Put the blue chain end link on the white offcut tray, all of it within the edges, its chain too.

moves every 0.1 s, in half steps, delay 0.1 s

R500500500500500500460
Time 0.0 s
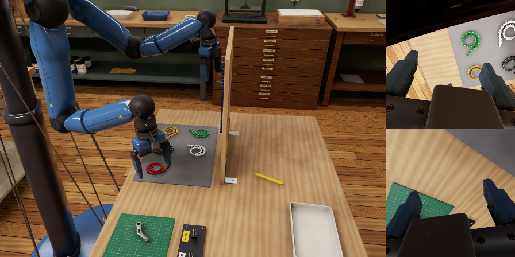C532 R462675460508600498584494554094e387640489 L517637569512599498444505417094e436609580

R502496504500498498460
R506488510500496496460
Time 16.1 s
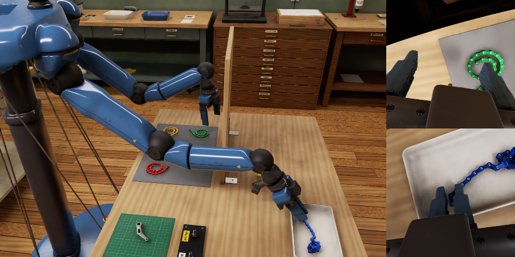C532 R580698427560577477465500406017e468653463 L517690569512599498444505417094e436661580

R498496500
R496486502
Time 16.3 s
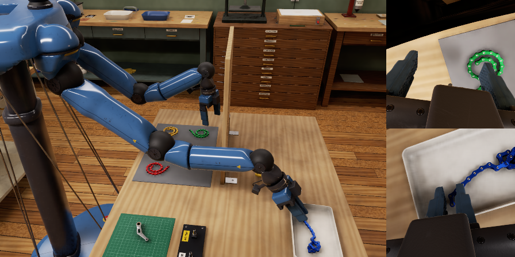C532 R580698427560577477465500406017e468653463 L517690568512599498444505417094e436661580

R492472502
R486448506
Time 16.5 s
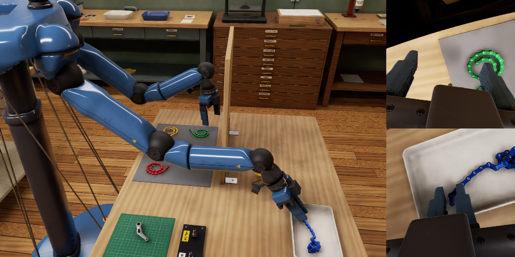C532 R579696427560577477465500406017e467654464 L517690568512599498444505417094e436661580

R478426508500500500540
R476416510500500500540
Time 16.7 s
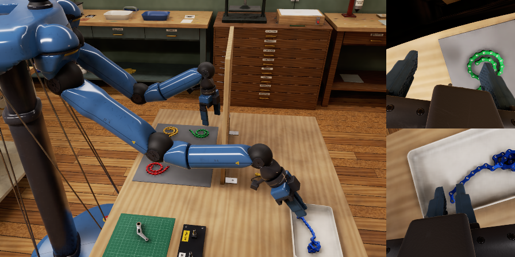C532 R577690428560577477465500406017e466656464 L517690568512599498444505417094e436661580

R476420508500500500540
R482440506500500502540
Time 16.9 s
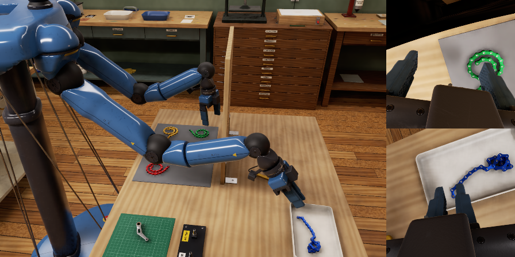C532 R574680429560576477465500406018e465657464 L517690568512599498444505417094e436661580

R490464504500500502540
R498482502500500500540
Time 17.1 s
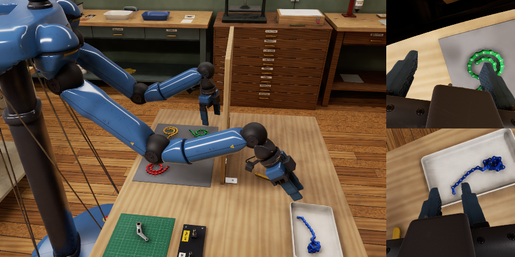C532 R573675430560577477465500406047e465656464 L517690569512599498444505417094e436661580

R500494500500500500540
hold
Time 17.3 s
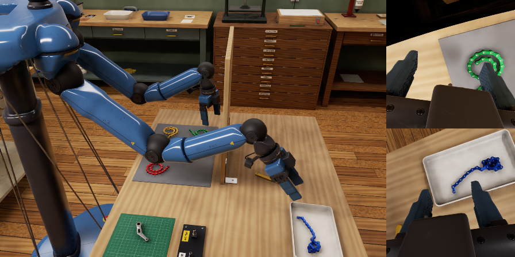C532 R573674430560577477465500406074e466656464 L517690568512599498444505417094e436661580

hold
hold
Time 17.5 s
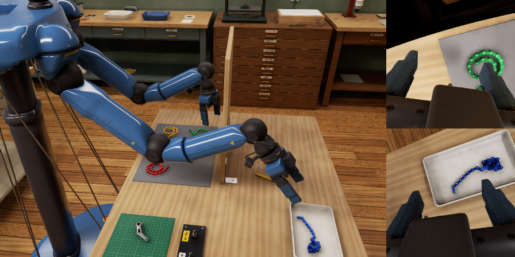C532 R573674430560577477465500406094e466656464 L517690568512599498444505417094e436661580

hold
hold
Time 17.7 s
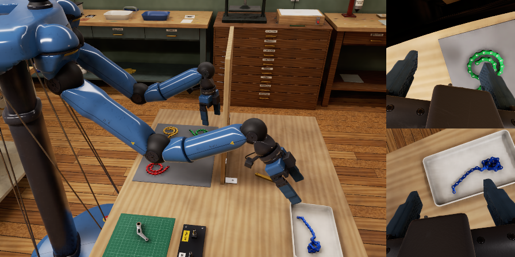C532 R572674430560577477465500406094e466656464 L517690568512599498444505417094e436661580

hold
hold
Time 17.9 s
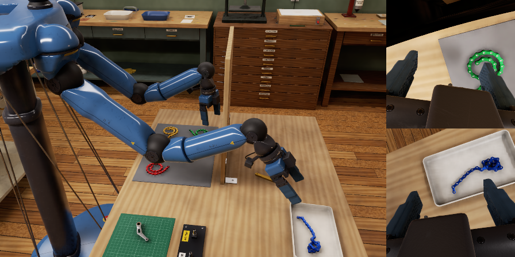C532 R573674430560577477465500406094e466656464 L517690568512599498444505417094e436661580

hold
hold
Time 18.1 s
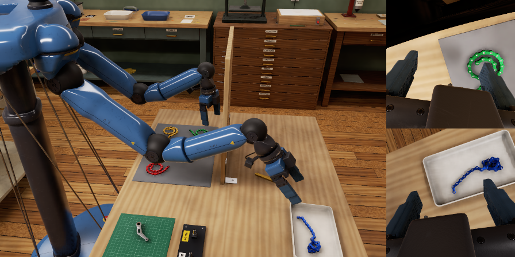C532 R573674430560577477465500406094e466656464 L517690568512599498444505417094e436661580

hold
hold
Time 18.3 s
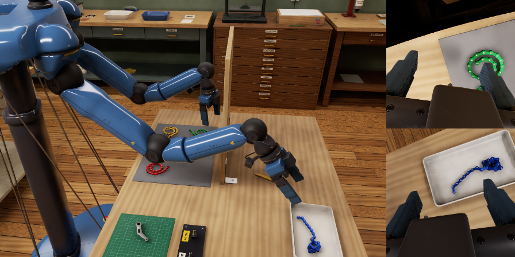C532 R573674430560577477465500406094e466656464 L517690568512599498444505417094e436661580

done
